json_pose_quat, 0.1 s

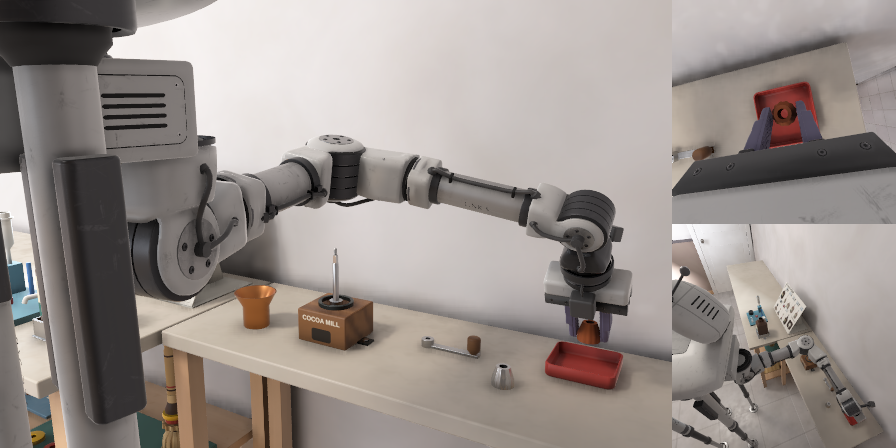R 840 -203 68, 49 12 -86, 24 -97 0, 33. Base. Camera -24 -544 425, 67 71 -21, 72 -69 -1
{"arm": {"position": [0.840, -0.203, 0.068], "rotation": [0.029, -0.958, -0.115, -0.261], "gripper": 0.033}, "base": [0.000, 0.000, 0.000]}

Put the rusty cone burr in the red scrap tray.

{"arm": {"position": [0.839, -0.202, 0.062], "gripper": 0.000}}
